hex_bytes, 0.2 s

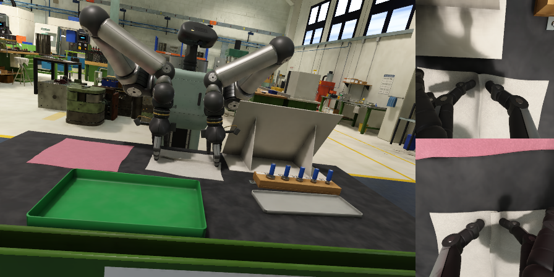R -141 342 920, 0 100 -1, -7 1 100, 26, tips 0 -10 146, 23 103 129, 0 34 147, -23 103 129. L 86 342 940, 20 98 1, 7 -1 -100, 17, tips 0 10 145, 23 -102 129, 0 -24 148, -23 -98 133. Base. Camera 1231, 4 26 96, 99 -15 0

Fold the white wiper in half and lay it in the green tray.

800800800800800800D8580082C7F6800800800800800800800800800800800800800800800F4C8007DE800800800800800800800800800800800800800
